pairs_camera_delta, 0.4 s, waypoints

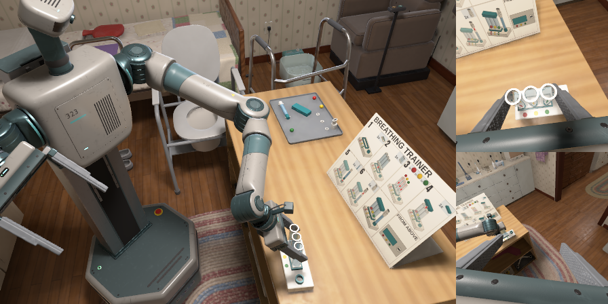R -290 127 654, 79 57 23, -47 80 -37, 128. L 212 276 1008, 63 52 58, 8 70 -71, 86. Base. Camera 1780, -7 -71 -70

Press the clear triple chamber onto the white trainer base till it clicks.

R: position x=+0 y=+0 z=+0 | L: position x=+0 y=+2 z=+1 rotation rx=+0.1 ry=+0.0 rz=+0.0 grip=+22 | base forward=+0 left=+0 turn_left=+0.0
